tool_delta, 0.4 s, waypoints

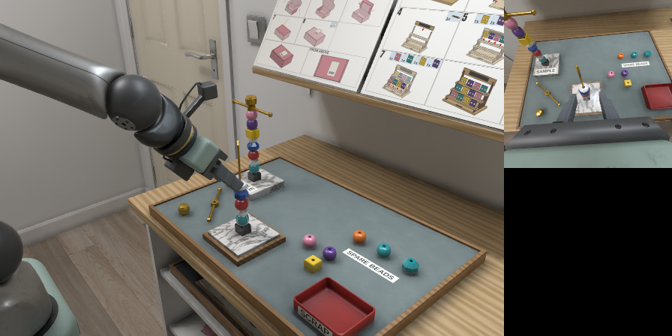R -58 355 677, 51 77 39, 62 0 -79, 41. Camera 525, -2 44 90, 100 4 0

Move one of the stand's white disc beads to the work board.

R514491534500500500500
